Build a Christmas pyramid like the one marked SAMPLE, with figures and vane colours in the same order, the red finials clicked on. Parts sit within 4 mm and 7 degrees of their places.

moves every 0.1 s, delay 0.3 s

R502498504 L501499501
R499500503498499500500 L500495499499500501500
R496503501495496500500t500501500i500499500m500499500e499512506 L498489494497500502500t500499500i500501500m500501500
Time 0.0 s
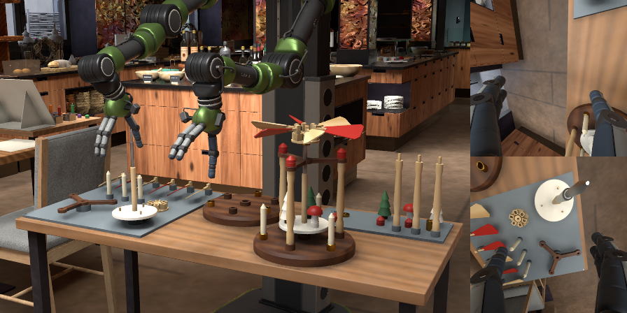C512 R417581683500600500440500420126t500425646i512574647m488574647e443495743 L473581626471588462552548570126t500575645i512426647m488426647e532530705

R490507499491492499500t500509500i500491500m500491500e498523513 L497478487494500504500t500491500i500509500m500509500
R484512498486488499500t500512500i500488500m500488500e497531517 L497466479491500506500t500488500i500512500m500512500
R478515499482482500500t500511500i500489500m500489500 L500453471487501508500t500489500i500511500m500511500
R474517501479477501500t500510499i500490499m500490499 L504442466484503510500t500489500i500511500m500511500
R474516506479472502500t500511500i500489500m500489500 L513436464482506510500t500489500i500511500m500511500
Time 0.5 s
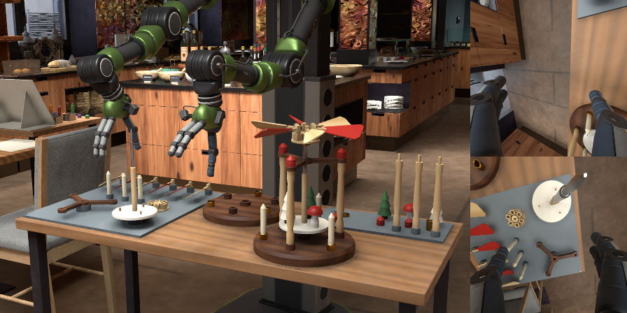C512 R416582682501600496443497418126t500428646i512571647m488571647e443498744 L473578624470586459552551569126t500573646i512429647m488429647e532530704

R475514510480468503500t500511500i500489500m500489500 L524433466481509509500t500489500i500511500m500511500
R480512516484466505500t500512500i500488500m500488500 L537435471480513506500t500489500i500511500m500511500
R483511521488465506500t500511500i500489500m500489500 L549439477480515503500t500489500i500511500m500511500
R488511525492464506500t500511500i500489500m500489500 L560447484480517499500t500489500i500511500m500511500
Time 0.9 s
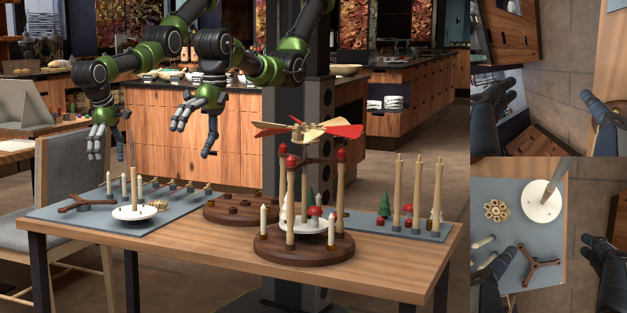C512 R406589681505596472469475408093t500444646i512554647m488554647e442516756 L474558611458573446547568556093t500556646i512445647m488445647e535530701

R491510528497463506500t500511500i500488500m500488500 L569457490481517496500t500489500i500511500m500511500
R494510530500462506500t500512500i500488500m500488500 L576467496483516493500t500489500i500512500m500512500
R496510532502462506500t500512500i500488500m500488500 L580477502485515490500t500488500i500512500m500512500
R496509533502462506500t500512500i500488500m500488500 L582485507487515487500t500488500i500512500m500512500
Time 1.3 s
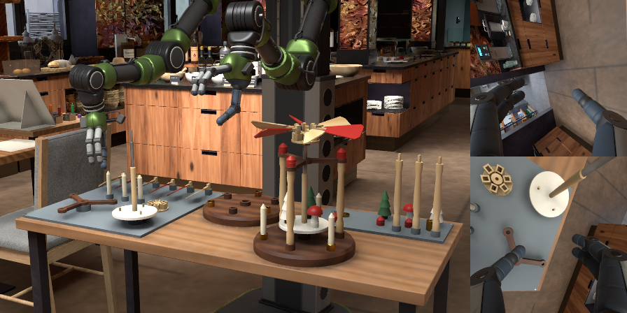C512 R401593688513592463508462408067t500457646i512541647m488541647e443526765 L490538603446559440553580530068t500543646i512458647m488458647e545533701

R497508535502462505500t500512500i500488500m500488500 L582492512489514485500t500491500
R497506536501462505500t500509497i500493498m500493498 L582498515491513484500t500490497i500508498m500508498
R497505537501462505500t500504500i500497500m500497500 L581502517492512483500t500496500i500504500m500504500
R496504538501462505500t500508498i500494499m500494499 L581505518493511482500t500492498i500506499m500506499
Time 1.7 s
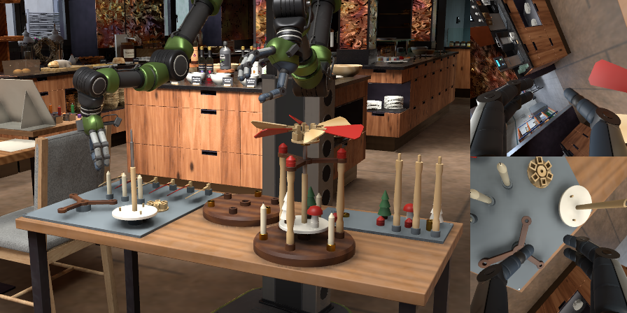C512 R400596696521593471544464418043t500470646i512529647m488529647e445531770 L513531603441554440563577509044t500531646i512470647m488470647e554537702

R496502539501462506500t500516494i500487496m500487496 L580508519494511481500t500483494i500513496m500513496
R497501539500462506500t500503499i500497499m500497499 L580511519496510481500t500496499i500504499m500504499
R498500538500462507500t500495502i500503501m500503501 L579514519498509481500t500505502i500498501m500498501
R499500537500462508500 L578518520499508480500
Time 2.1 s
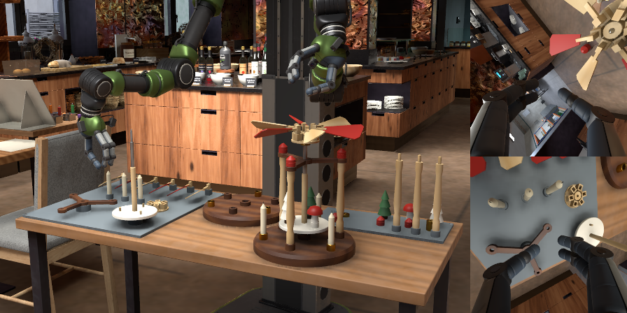C512 R399598708526595482577468445026t500479645i512522646m488522646e449538778 L540531607443559443576564491028t500523645i512477646m488477646e565542707

R499500536501463508500 L577520520501507480500
R500499532501465508500 L575524522502507481500
R500499528501469508500 L573527525504507481500
R500499522501475507500 L570532529506506482500
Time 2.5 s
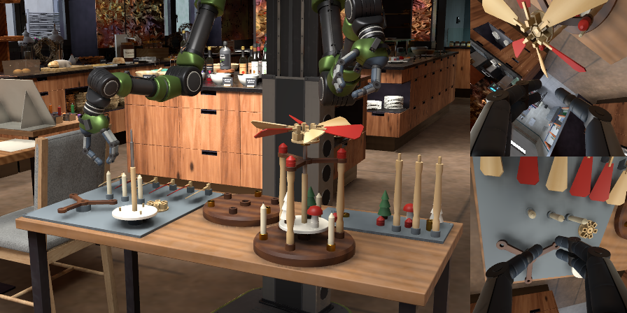C512 R398598721524597494595475483021t500481645i512519646m488519646e455545789 L567536613451569447586546480023t500520645i512480646m488480646e574545713

R500499516500481505500 L567535532508506483500
R500499510500488503500 L563538535509505484500
R500499505 L559541537511505486500
L555544540512505487500
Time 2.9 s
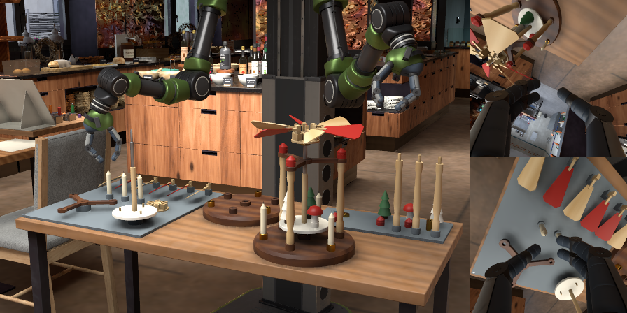C512 R398598731516599503597484519024t500479645i512520646m488520646e461550798 L592545621463580453592527473026t500522645i512479646m488479646e579547719

L552546542512505488500
L548550543513506489500
L544554543513506490500
L537560539513507491500
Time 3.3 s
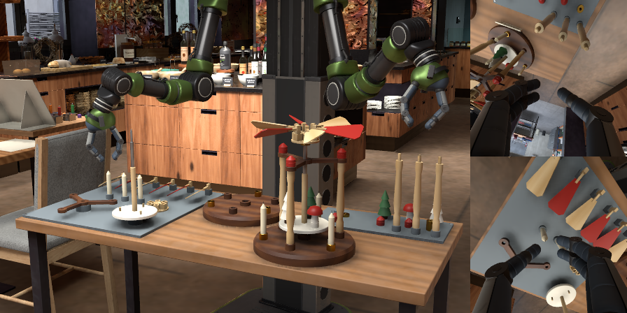C512 R398598733513599504595486529024t500479645i512520646m488520646e463551801 L612559633474590465594515470026t500522645i512479646m488479646e582550726

L528567533511507493500
L515572519508508495500
L500575504504508497500
L489571494501507499500
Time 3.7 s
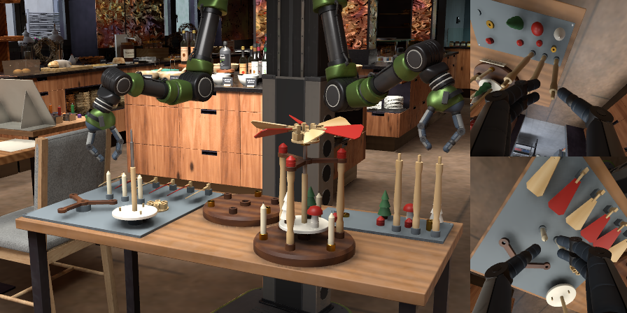C512 R398598733513599504595486529024t500479645i512520646m488520646e463551801 L628577646483597481593509465026t500522645i512479646m488479646e582552734

L484565491500505500500
L485552493499504501500
L489539496
L493525499
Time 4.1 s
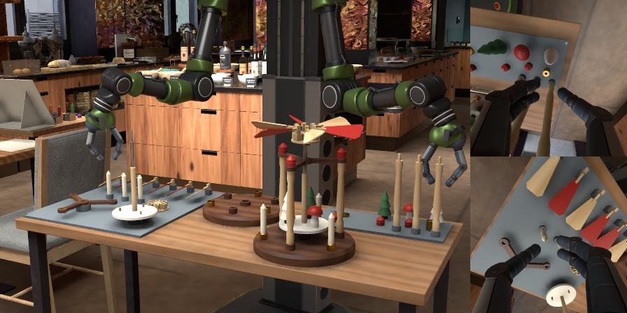C512 R397598733513599504595486529024t500479645i512520646m488520646e463551800 L630604650485598490589509456026t500522645i512479646m488479646e580553738

hold
hold
hold
hold
